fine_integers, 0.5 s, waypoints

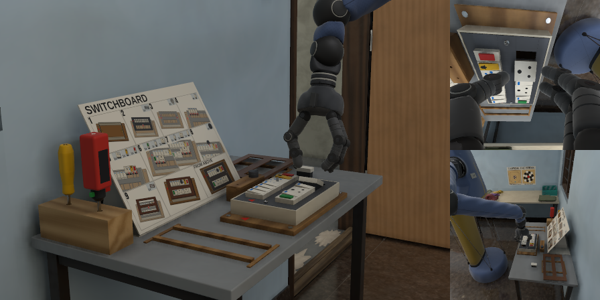R 606 -329 104, -1 34 -94, -100 6 4, 53, tips 0 -38 177, 15 37 178, -15 37 178. Camera 136 995 467, 46 -86 -23, -88 -47 -2
60561,-32918,10390,-19705,21113,3831,5256,0,-3817,17670,1517,3695,17834,-1517,3682,17791

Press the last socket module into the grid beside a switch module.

60436,-31742,7296,-19658,21036,3835,5245,0,-3852,17676,1517,3736,17837,-1517,3620,17791
